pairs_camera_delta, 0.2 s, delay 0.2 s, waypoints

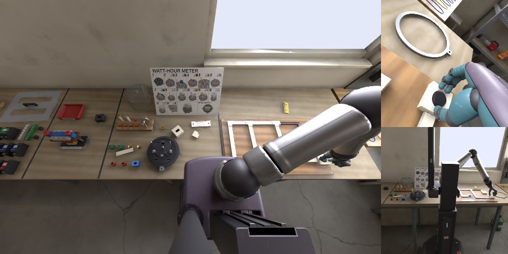R 746 174 761, 0 45 89, 100 -1 0, 31, tips 14 23 124, 24 70 125, 6 69 125, -10 40 66, -21 39 60. Base. Head 0 63. Camera 1658, 0 -45 -89

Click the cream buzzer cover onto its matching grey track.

position x=-3 y=+10 z=+15 rotation rx=-0.5 ry=-0.1 rz=+0.3 grip=-24 thumb thumb_x=+2 thumb_y=+19 thumb_z=-4 index index_x=-1 index_y=-9 index_z=-1 middle middle_x=+0 middle_y=-9 middle_z=-3 ring ring_x=+0 ring_y=+0 ring_z=-2 little little_x=+1 little_y=+0 little_z=-2 | base forward=+0 left=+0 turn_left=+0.0 | head pan=+0.0 tilt=-0.1
